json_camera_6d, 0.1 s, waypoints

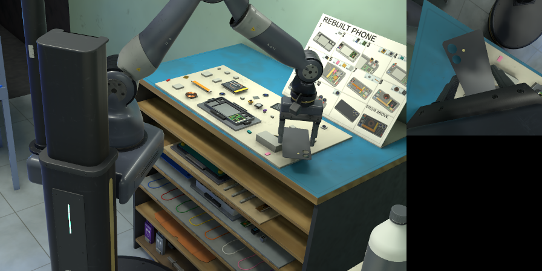R 260 12 1614, -5 86 51, -99 -10 6, 77. Base. Camera 879, 6 -86 -51
{"arm": {"position": [0.260, 0.012, 1.614], "rotation": [-0.103, 0.499, -0.860, -0.993, -0.098, 0.063], "gripper": 0.077}, "base": [0.000, 0.000, 0.000]}

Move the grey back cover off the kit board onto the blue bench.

{"arm": {"position": [0.272, 0.019, 1.604], "rotation": [-0.253, 0.478, -0.841, -0.966, -0.175, 0.191], "gripper": 0.072}, "base": [0.000, 0.000, 0.000]}
